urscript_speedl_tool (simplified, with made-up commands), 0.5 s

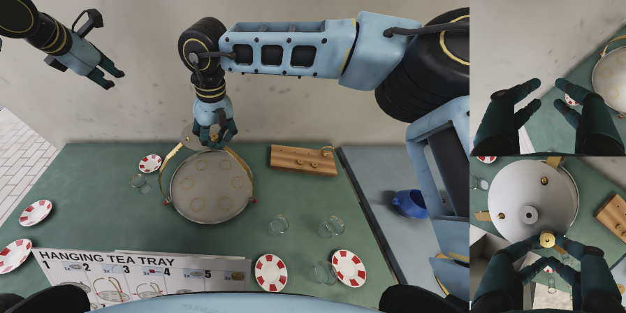R -46 335 313, 1 100 0, 89 0 46, 17, tips 18 -17 130, 19 16 131, -19 5 127, -19 -6 127. L -326 226 450, 0 77 64, 71 45 -54, 21, tips 19 18 131, 19 -18 131, -19 -18 131, -19 18 131. Base. Head 0 52. Camera 635, 0 79 61, 100 0 0

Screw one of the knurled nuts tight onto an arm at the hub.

right: speedl(in_tool([0.000, -0.009, 0.000, -0.01, -0.01, 0.50]), a=5)
right: rq_move(250)
right: set_thumb([-0.001, -0.002, 0.002])
right: set_index([0.000, 0.002, 0.002])
right: set_middle([0.000, 0.005, 0.002])
right: set_ring([0.000, -0.005, 0.002])
left: speedl(in_tool([0.000, 0.000, 0.000, 0.00, 0.00, 0.00]), a=5)
left: rq_move(208)
left: set_thumb([0.000, 0.000, 0.000])
left: set_index([0.000, 0.000, 0.000])
left: set_middle([0.000, 0.000, 0.000])
left: set_ring([0.000, 0.000, 0.000])
set_base([0.000, 0.000, 0.000])
set_head([0.00, 0.00])
